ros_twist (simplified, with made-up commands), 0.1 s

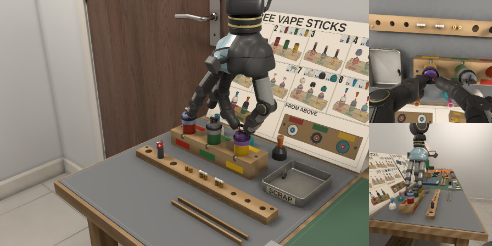R 679 132 110, 0 0 -100, -12 99 0, 13, tips 0 -19 176, 30 108 170, 0 18 178, -30 108 170. Camera 145 -393 448, 54 73 -42, 79 -61 -3

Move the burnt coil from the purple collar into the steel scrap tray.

twist: {linear: {x: 0.015, y: -0.035, z: 0.089}, angular: {x: 0.04, y: 0.00, z: 0.47}}
gripper: {position: 0.000}
thumb: {thumb_x: 0.000, thumb_y: 0.000, thumb_z: 0.000}
index: {index_x: 0.000, index_y: -0.017, index_z: 0.012}
middle: {middle_x: 0.000, middle_y: 0.000, middle_z: 0.000}
ring: {ring_x: 0.000, ring_y: -0.017, ring_z: 0.007}
